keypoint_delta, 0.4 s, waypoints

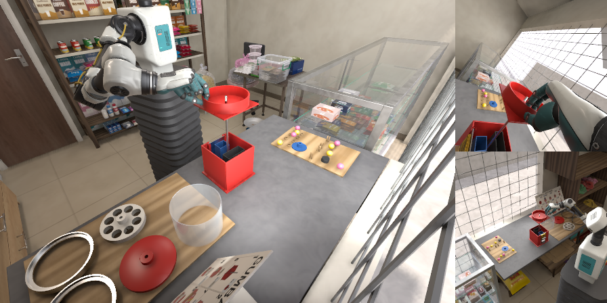R -82 251 591, 60 78 17, 75 -63 21, 2, tips 15 36 124, 24 53 125, 6 53 124, -10 43 56, -22 42 51. Base. Camera 584, -2 61 79, 100 3 0

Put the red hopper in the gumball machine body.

R499569499505497503498502501t501508498i499495498m500494496r500500500l500500500 B500500500
